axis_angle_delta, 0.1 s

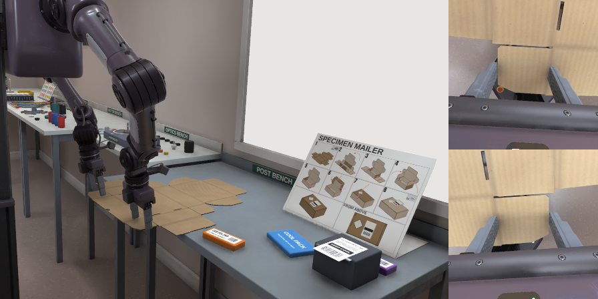R 265 -193 16, 17 10 -98, 5 -99 -9, 71. L 253 128 18, 17 -9 -98, 3 -100 9, 71. Base. Camera -266 -1240 505, 61 76 -22, 79 -61 6

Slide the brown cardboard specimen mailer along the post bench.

right position: -0.8 0.4 0.1; rotation: 0.97 0.12 0.19 0.6; gripper: 7.0
left position: -0.7 -0.2 0.0; rotation: -0.83 -0.24 0.51 0.6; gripper: 7.0
base: 0.0 0.0 0.0
